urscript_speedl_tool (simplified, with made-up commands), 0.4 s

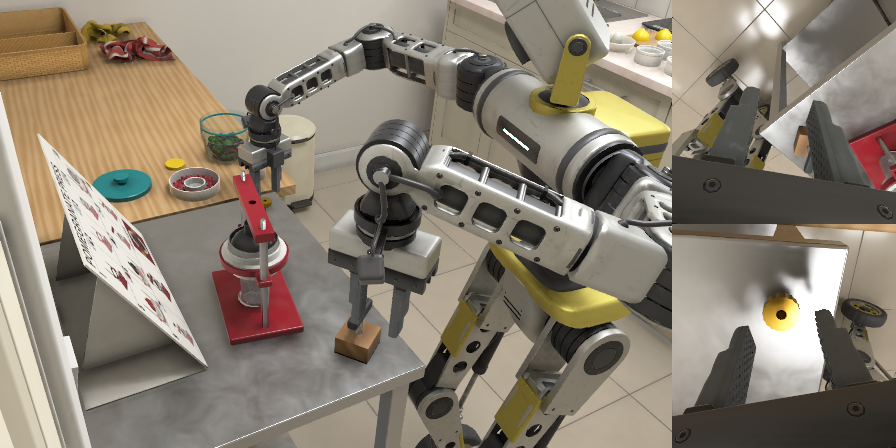R -122 760 1256, 1 100 0, 70 0 71, 46. L 70 510 569, 0 100 0, -89 0 45, 36. Base. Camera 803, 2 56 83, 100 -4 0

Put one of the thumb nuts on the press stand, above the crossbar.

right: speedl(in_tool([0.007, 0.000, 0.061, 0.00, 0.00, 0.00]), a=5)
right: rq_move(149)
left: speedl(in_tool([0.000, 0.000, 0.000, 0.00, 0.00, 0.00]), a=5)
left: rq_move(171)
set_base([0.000, 0.000, 0.000])
